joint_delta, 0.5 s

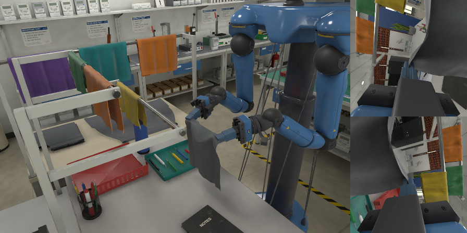R joints -14 -18 144 1 -48 -87, 485 -115 334, 95 24 -20, 21 -1 98, 2. L joints -18 -15 142 -1 -48 -87, 496 84 335, 94 -29 -20, -20 2 -98, 2. Torso joints 675. Base. Camera 1057 674 834, -48 -76 -45, -83 56 -5

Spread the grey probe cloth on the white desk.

R528600459489360517501 L475608443454366548499
